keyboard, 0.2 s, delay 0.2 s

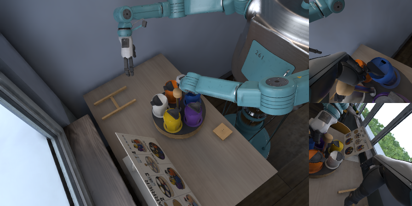R -190 724 698, 0 100 0, -9 0 -100, 96, tips 16 -12 123, 21 103 125, 4 106 125. L 45 831 596, 0 100 0, 38 1 -93, 0, tips 14 -40 124, 22 -48 125, 4 -50 125. Base. Camera 1015, -10 83 54, 99 12 0

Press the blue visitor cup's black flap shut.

L> d12 r6 w7
